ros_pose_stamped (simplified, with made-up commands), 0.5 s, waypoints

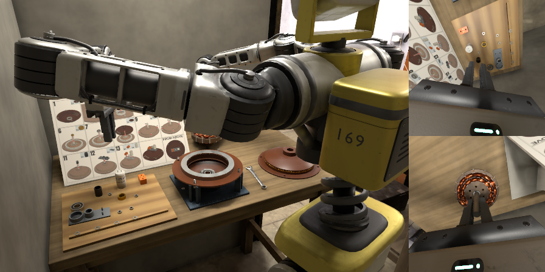R 589 -128 107, 0 0 -100, 38 93 0, 15. L 479 290 195, 0 0 -100, -70 71 0, 14. Base. Camera -274 535 542, 72 -54 -42, -61 -80 -1
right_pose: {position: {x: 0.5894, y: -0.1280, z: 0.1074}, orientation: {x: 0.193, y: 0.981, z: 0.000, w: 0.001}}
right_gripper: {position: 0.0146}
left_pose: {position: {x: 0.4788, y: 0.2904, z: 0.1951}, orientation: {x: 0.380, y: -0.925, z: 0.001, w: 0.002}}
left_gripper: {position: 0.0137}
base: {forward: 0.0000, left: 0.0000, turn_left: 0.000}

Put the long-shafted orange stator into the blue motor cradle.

right_pose: {position: {x: 0.5685, y: -0.1122, z: 0.1788}, orientation: {x: 0.194, y: 0.981, z: 0.001, w: 0.002}}
right_gripper: {position: 0.0080}
left_pose: {position: {x: 0.4788, y: 0.2903, z: 0.1952}, orientation: {x: 0.380, y: -0.925, z: 0.001, w: 0.002}}
base: {forward: -0.0001, left: 0.0000, turn_left: 0.000}
